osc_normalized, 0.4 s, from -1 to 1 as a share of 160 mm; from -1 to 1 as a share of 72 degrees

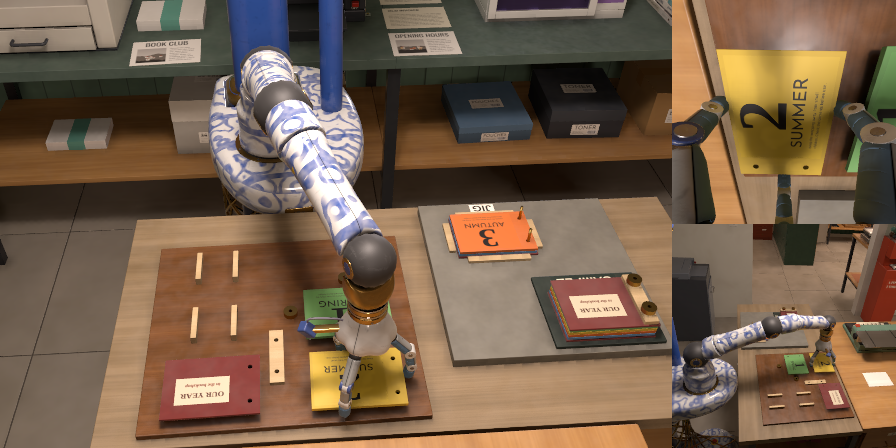R 690 88 37, 0 -1 -100, -82 57 -1, 123, tips 0 -74 147, 56 34 148, -60 35 146. Base. Camera 1400 -70 995, -74 12 -66, 16 99 0

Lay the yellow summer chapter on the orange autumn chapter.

[-0.015, 0.009, 0.103, 0.000, 0.000, 0.000, -0.52, 0.000, 0.029, 0.005, 0.000, 0.000, 0.000, 0.024, -0.009, 0.004, 0.000, 0.000, 0.000]
